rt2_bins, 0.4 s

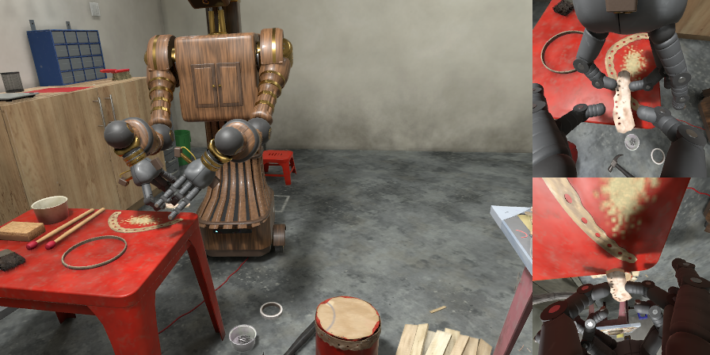R 656 -69 554, 0 44 -90, -99 9 5, 18, tips 0 -24 129, 23 78 145, 0 12 132, -23 79 145. L 664 -35 570, 0 -70 -71, -99 7 -7, 41, tips 0 30 129, 23 -102 129, 0 -28 131, -23 -102 129. Camera 1620 316 980, -94 -9 -34, -8 100 -5

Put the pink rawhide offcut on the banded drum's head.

0 128 128 128 128 128 128 247 128 128 128 128 128 128 128 128 128 128 128 128 126 115 115 128 128 128 173 128 128 128 128 128 128 128 128 128 128 128 128
